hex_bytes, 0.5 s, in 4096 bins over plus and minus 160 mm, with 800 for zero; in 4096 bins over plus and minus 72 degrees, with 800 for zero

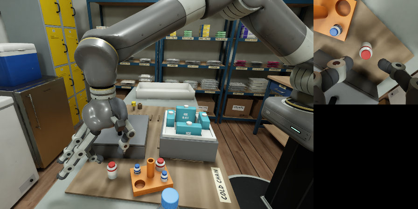R -129 317 374, 0 100 0, -84 0 -55, 42, tips 0 -34 176, 30 124 157, 0 32 178, -30 121 160. Base. Camera 418, 1 39 92, 100 -2 0

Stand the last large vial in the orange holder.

8078069F37F5808803CB78008538018008008008007B68018007F380B800800800
